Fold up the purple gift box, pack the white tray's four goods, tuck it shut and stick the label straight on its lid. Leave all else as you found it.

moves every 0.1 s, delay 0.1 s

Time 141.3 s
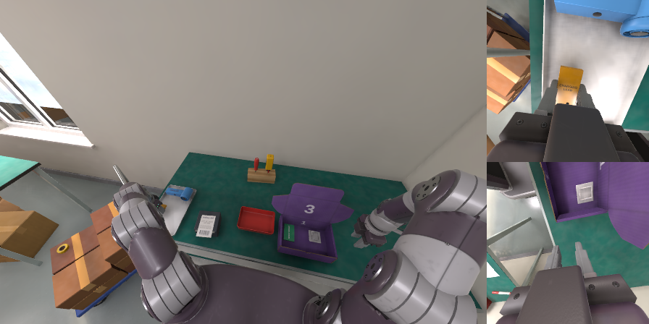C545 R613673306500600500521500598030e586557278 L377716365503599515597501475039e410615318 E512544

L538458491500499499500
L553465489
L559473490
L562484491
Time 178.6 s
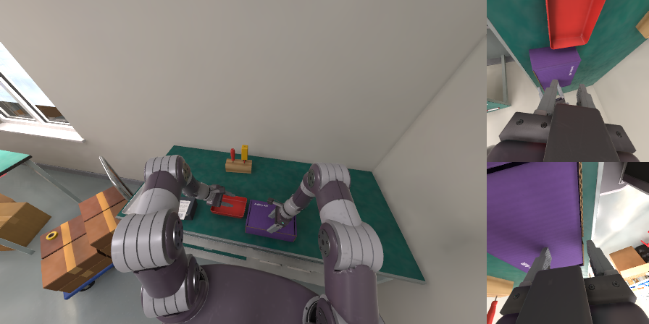C545 R533705338458591500480490402071e557587316 L486679358568571519519458588040e451578315 E512544

R501486499 L493501500495496514500
R503473498500498499500 L486500501490492527500
R515473496502488497500 L483499501489490532500
R527481495505476495500 L483497501490490531500
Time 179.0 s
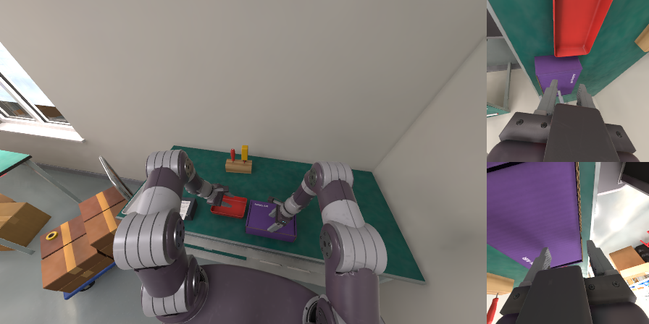C545 R534700338459591499481490402071e557582313 L483680358552584516521468592040e455572314 E512544

R532487495506472494500 L484498503494491527500
R530489496505473494500 L484498504499492522500
R527489496505475494500 L484498502502492519500
R529488495506474494500 L483499502511493513500
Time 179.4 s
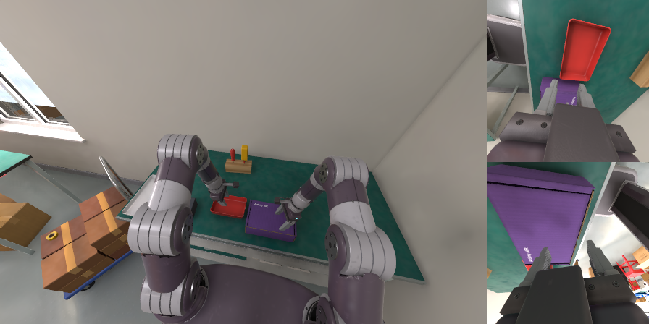C545 R545694336466594493515498401071e560576311 L475680359515598512518485597040e463564317 E512544

R532487494506471493500 L485500502523495504500
R536486495507468492500 L485500501531497497500
R538485495507465492500 L478499500535498495500
R540484496508464492500 L469501497536499495500
